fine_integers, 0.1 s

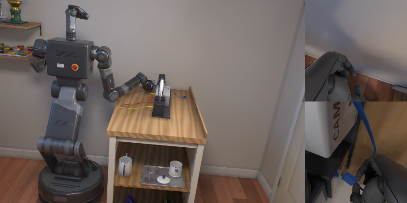R 452 -568 59, 92 -39 0, 0 0 -100, 0, tips 16 36 106, 19 55 108, 7 44 65, -9 40 58, -21 39 53. L 446 103 161, -1 -54 -84, -66 -63 41, 10, tips 17 -29 106, 17 -65 108, 6 -43 74, -10 -40 66, -22 -39 60. Base. Camera -1966 -690 812, 94 4 -35, 8 -99 9
45164,-56759,5944,-9926,14965,-15022,0,1566,3625,10626,1870,5510,10787,662,4411,6470,-950,4017,5783,-2109,3924,5275,44585,10312,16146,24302,-9159,2559,1018,1718,-2897,10625,1745,-6499,10790,607,-4331,7389,-1003,-4006,6590,-2165,-3863,5966,0,0,0

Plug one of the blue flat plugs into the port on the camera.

44489,-56613,5923,-9928,14968,-15022,0,1961,5319,9556,2223,3842,9647,660,4412,6263,-959,4074,5647,-2083,3967,5203,44617,10251,16137,24292,-9156,2564,1040,1686,-2901,10566,1737,-6468,10784,569,-4347,7367,-1010,-4005,6545,-2140,-3858,5965,2,-1,-3
